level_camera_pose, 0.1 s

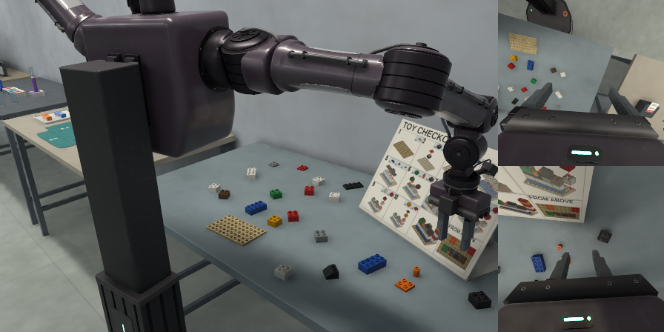R 408 531 829, -1 100 0, 53 0 -85, 44. L -330 214 1421, 0 100 0, -78 0 63, 110. Base. Camera 658, -3 37 93, 100 7 0
R602633457499600500553500415044 L418553605500600500422500563110 B500500500

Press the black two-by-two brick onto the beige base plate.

R608640448500600499528499404044
